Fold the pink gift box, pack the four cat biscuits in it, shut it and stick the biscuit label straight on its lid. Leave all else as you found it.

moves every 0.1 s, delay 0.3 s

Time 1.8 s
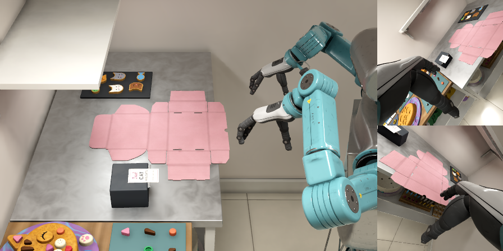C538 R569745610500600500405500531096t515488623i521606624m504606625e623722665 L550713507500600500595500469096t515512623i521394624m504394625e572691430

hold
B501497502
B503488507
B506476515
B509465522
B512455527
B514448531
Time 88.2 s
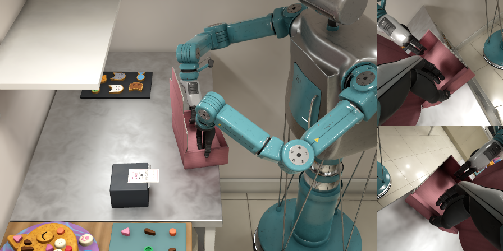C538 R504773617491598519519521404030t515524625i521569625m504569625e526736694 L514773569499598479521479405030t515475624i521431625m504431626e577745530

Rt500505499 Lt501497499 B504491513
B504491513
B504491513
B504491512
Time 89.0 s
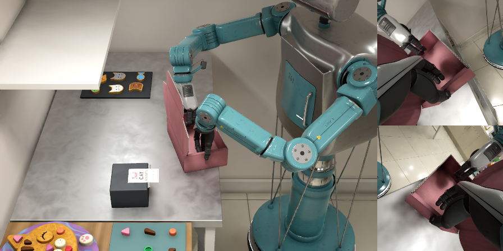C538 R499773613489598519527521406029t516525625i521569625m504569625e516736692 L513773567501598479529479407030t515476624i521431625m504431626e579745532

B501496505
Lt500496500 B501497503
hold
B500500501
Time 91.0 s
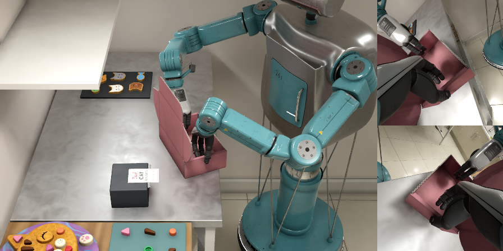C538 R493773606487598517539521410030t515524624i521569625m504569625e499736686 L513773561503598479541479411030t515475624i521431625m504431626e582745535

B502495508
Lt500497499 B502495507
B502497505
B501498502
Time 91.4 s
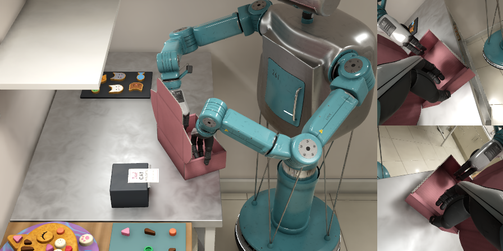C538 R492773604487598517541521411030t515524625i521569625m504569625e496736684 L513773560504598479543479412030t515475625i521431625m504431626e583745536

B500499501
B501497504
Lt501496499 B502496506
Rt500504499
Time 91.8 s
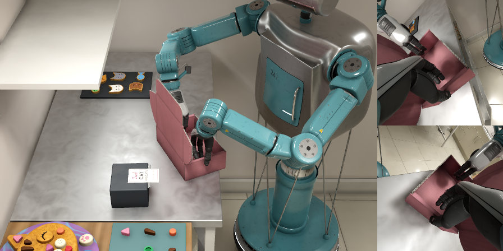C538 R491773604486598517542521412029t515525625i521569625m504569625e494736684 L512773560504598479544479413030t515476624i521431625m504431626e583745537

hold
hold
hold
hold
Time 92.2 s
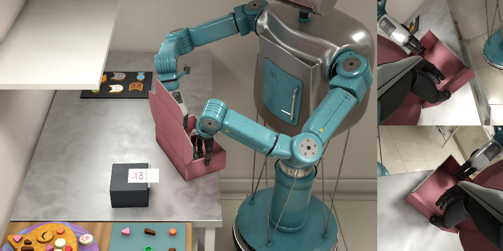C538 R491773603486598516543521412029t515525624i521569625m504569625e493736683 L512773560505598479545479413030t515476624i521431625m504431626e583745537

R498500505t500498499i500506500m500506500 L502500495t500502499i500495500m500494500
R496500509t500490499i500511500m500511500 L504499491t500509500i500489500m500489500
R496497509t500482500i500516500m500516500 L504496491t500517500i500485500m500485500
R497490506t500481500i500516500m500516500 L503491494t500514501
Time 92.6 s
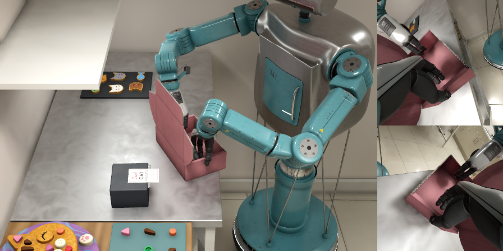C538 R490773604486598516543521412030t515525624i521570625m504570625e493736684 L513773559504598479545479413031t515476624i521429625m504429626e584745537

R498472504500501500500 L502479496t500508500
R496459507499502500500t500493500 L501467497500502500500
R488465526497504499500 L499462492501508503500
R478481545496507499500 L496463486501514506500e495475492
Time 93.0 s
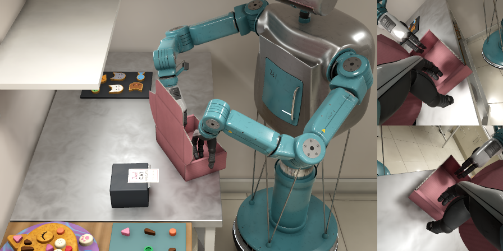C538 R489767606486598516543521412068t515506624i521589625m504589625e492733686 L514768556504598479545479413061t515491624i521415625m504415626e584743535

R471493554495510498500 L494470482501520509500e499473490
R468499555495510498500 L494477479501523510500
R464503552496508499500 L495482479501521509500
R460506549496507499500 L495486482501518508500
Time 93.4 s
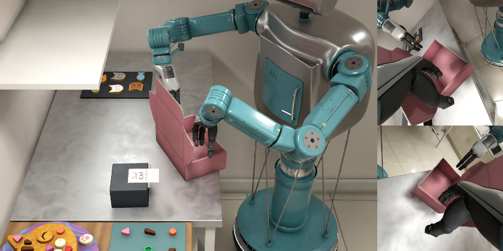C538 R479757625490599511532514406072t515503624i521590625m504590625e492730702 L512752550489598481525484404062t515491624i521415625m504415626e582733532

R457508547496506499500 L496490488500513506500
R457508546497506499500 L498494493500508504500
R457507546497506499500 L499497496500504502500
R457507546497506499500e503494510 L499499498
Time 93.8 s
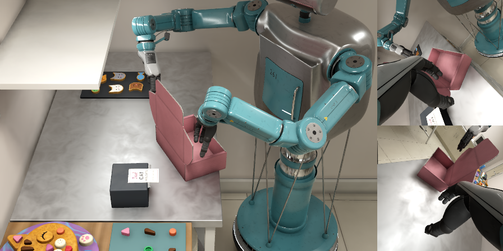C538 R461760646492600505523507403072t515503624i521590625m504590625e497730719 L510746543475596487503487401062t515491624i521415625m504415626e581727531

R457508546497506500500
R457509545497506500500
R463517539498506500500
R471525531499504500500
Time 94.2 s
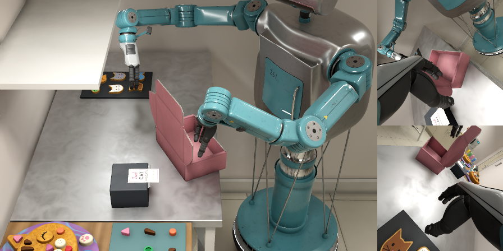C538 R445762663494600501515502401072t515503624i521590625m504590625e498728724 L509746542474596487501487401062t515491624i521415625m504415626e580726531

R483527517500502500500
R494524505500501500500
R499514500
R500505499
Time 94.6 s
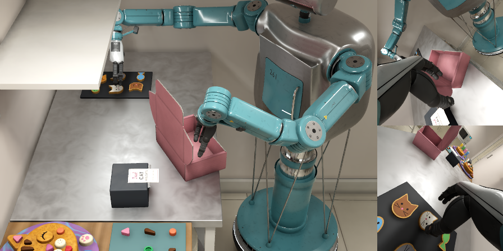C538 R432772676495600499509499400072t515503624i521590625m504590625e496729719 L509746543474596487501487401062t515491624i521415625m504415626e580726531

hold
hold
hold
hold
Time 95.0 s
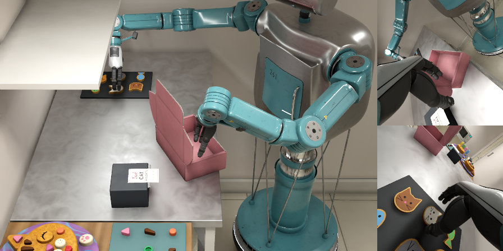C538 R432775676495600499509499400072t515503624i521590625m504590625e496730719 L509746543474596487501487401062t515491624i521415625m504415626e580726531

R500499500
hold
R500499500
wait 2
R494502501500499500500
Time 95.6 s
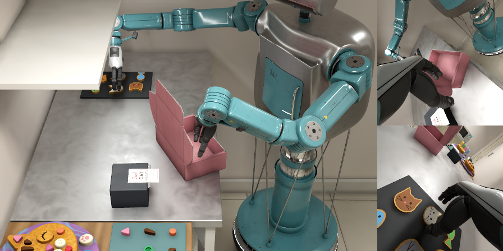C538 R432775676495600499509499400072t515503624i521590625m504590625e496730719 L509746543474596487501487401062t515491624i521415625m504415626e580726531

R490504502500497500500
R493508501
R498510500 L500500500
hold
R500502500
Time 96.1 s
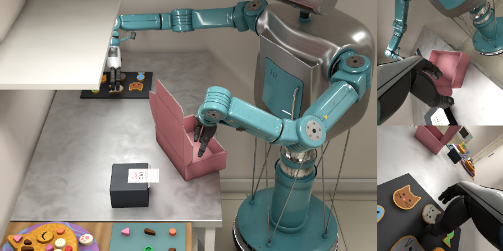C538 R430776677495600499511499401072t515503624i521590625m504590625e494729713 L509746542474596487501487401062t515491624i521415625m504415626e580726531

hold
hold
R500504501t500505500i500497500m500497500
R500508501t500507500i500495500m500495500
R500509500t500507500i500495500
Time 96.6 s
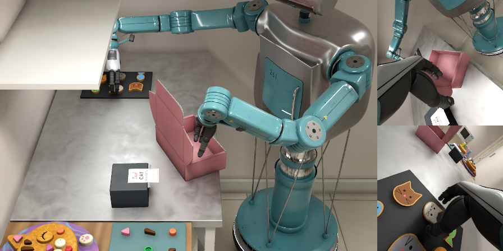C538 R429778677495600499511499401072t515503624i521590625m504590625e494730713 L509746543474596487501487401062t515491624i521415625m504415626e580726531

R500507499t500506500i500495500m500495500
Rt500505500i500495500m500495500
R500501500t500505500i500495500m500495500
Ri500495500m500495500
